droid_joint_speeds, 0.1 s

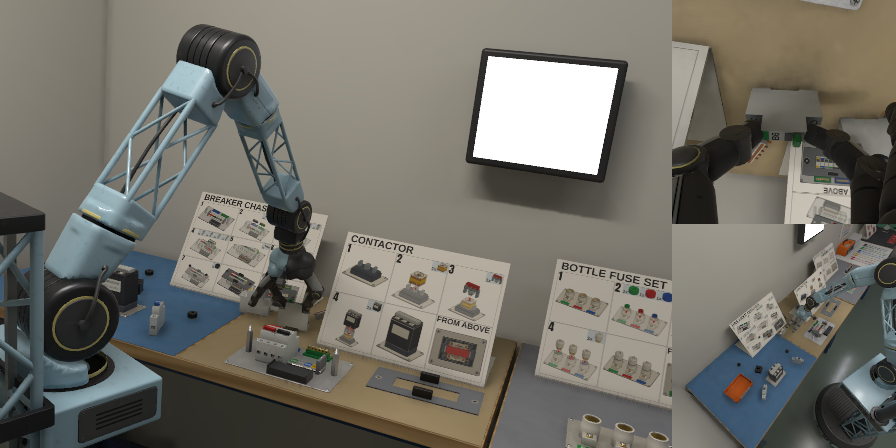R joints 5 29 16 114 -4 17 -104, 741 131 80, 34 16 -93, -43 90 0, 38, tips 0 -32 175, 30 105 172, 0 29 177, -30 105 171. Torso joints 488. Base. Camera -426 -976 680, 74 63 -23, 66 -74 11

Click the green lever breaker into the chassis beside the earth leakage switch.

[-0.06, -0.41, -0.11, 0.10, 0.07, 0.25, 0.31, 0.85, 0.000, 0.000, 0.000, 0.000, 0.000, 0.000, 0.000, 0.000, 0.000, 0.000, 0.000, 0.000, 0.000, 0.000, 0.000, 0.00]
